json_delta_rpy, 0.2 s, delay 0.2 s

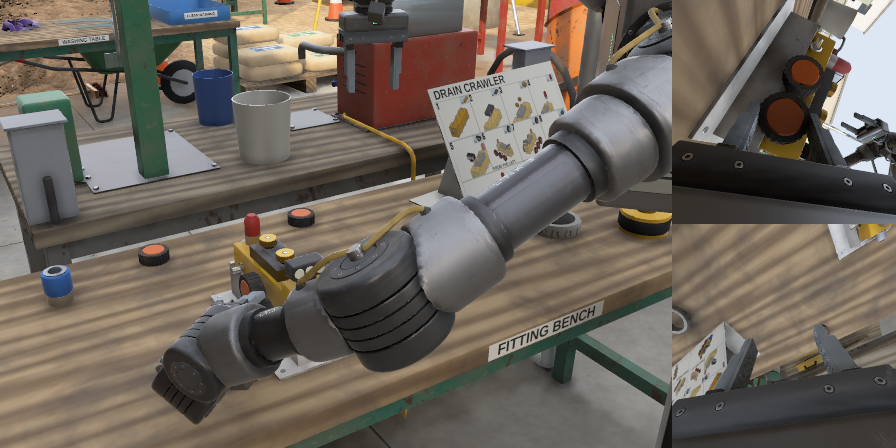R 498 -151 1153, 0 0 -100, 87 50 0, 68. L 568 234 896, 2 -98 -19, 19 -18 97, 55. Base. Camera 207 1019 1448, 27 -87 -42, -96 -29 -1

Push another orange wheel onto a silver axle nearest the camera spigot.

{"left": {"position": {"x": -2.9, "y": -4.3, "z": -0.2}, "grip": 0.41}}
